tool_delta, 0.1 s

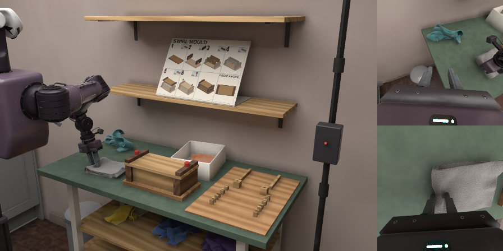R -454 706 1604, 21 97 -9, 88 -23 -43, 23. L -675 540 1764, 59 71 39, 55 0 -83, 39. Base. Camera 1588, 0 30 95, 100 0 0

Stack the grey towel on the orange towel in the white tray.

R500503503498499501495 L500500500 B500500500
